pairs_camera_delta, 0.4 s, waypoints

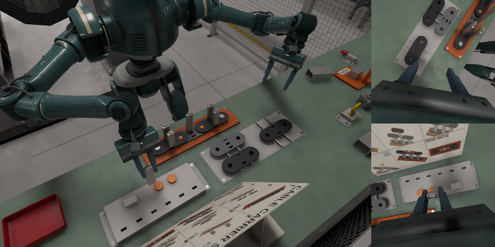R -106 136 664, 22 85 47, -85 40 -33, 25. L 333 -152 852, -24 82 52, -78 -48 40, 70. Base. Camera 746, -1 -64 -77

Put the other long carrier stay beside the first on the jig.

R: position x=+99 y=-77 z=+73 rotation rx=+0.2 ry=+0.0 rz=-0.1 grip=-11 | L: position x=+0 y=+0 z=+0 | base forward=+0 left=+0 turn_left=+0.0
